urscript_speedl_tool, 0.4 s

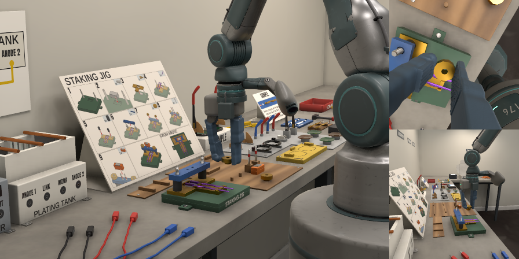R 87 374 1438, 4 100 -2, 91 -4 -42, 27. Base. Camera 454, 0 21 98, 100 1 0

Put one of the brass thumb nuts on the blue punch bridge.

speedl(in_tool([0.022, -0.137, -0.045, -0.01, 0.01, -0.59]), a=5)
rq_move(255)
set_base([0.000, 0.000, 0.000])
